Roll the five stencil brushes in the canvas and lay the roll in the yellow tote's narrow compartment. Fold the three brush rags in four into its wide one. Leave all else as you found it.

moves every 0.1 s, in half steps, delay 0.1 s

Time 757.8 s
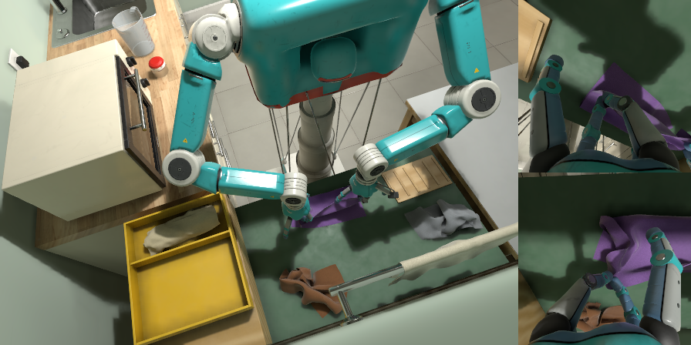C561 R498739334500600501587501450000t500507620i575500621m500520620r425500621e430666348 L549739348501600494512494401000t500504624i575500622m500496627r425500622e611668382

R503518486 L505520484
R502514490 L503516488
R502512492 L502514490
R500510494 L502510492
R500504498 L500504496
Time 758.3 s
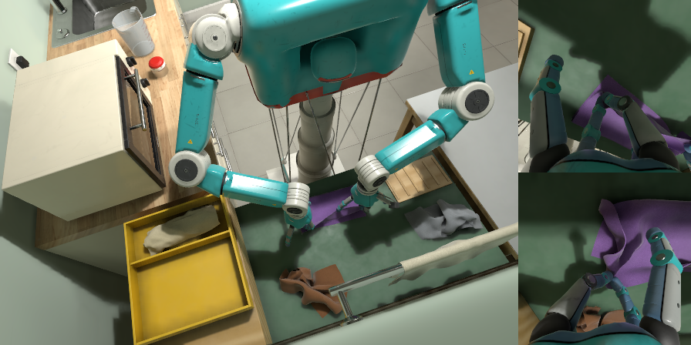C561 R498744331500600501587500450000t500507620i575500621m500520620r425500621e433667348 L550745344501600494512494401000t500504624i575500622m500496627r425500622e609669382

hold
hold
hold
hold
R500498502500492500500 L500498502
R500500502500484500500 L500500502
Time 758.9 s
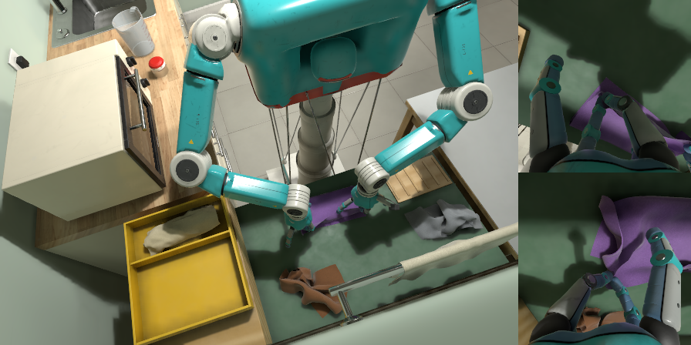C561 R499745330500600500587500451000t500507620i575500621m500520620r425500621e433667348 L550746344501600494512494401000t500504624i575500622m500496627r425500622e609669382

R498500500498480500500 L500502502
R498500500498478500500
R500500502500474500500 L500500502
R500500502500472500500 L500502502
R500500502500472500500 L500502502
